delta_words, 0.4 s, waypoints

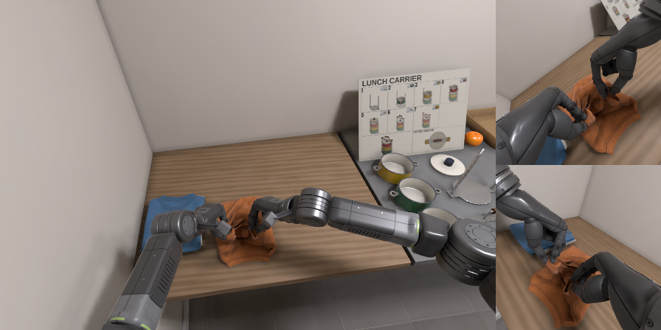R -5 680 450, -33 94 -11, -50 -7 86, 0, tips 16 43 123, 24 55 126, 6 52 125, -10 43 56, -22 42 51. L -95 680 441, 23 97 2, -20 7 -98, 0, tips 15 -34 125, 23 -49 125, 9 -51 126, -11 -43 56, -22 -42 51. Base. Camera 764, -3 69 72, 100 4 0

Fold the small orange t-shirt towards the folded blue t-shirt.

R right 2 down 10 near 4 tipaway 0 open 1t501514494i497490496m499493496r500500500l501499501 L down 10 near 4 tipaway 0 close 1t502476491i497511496m497510494r501501501l501500500 B500500500
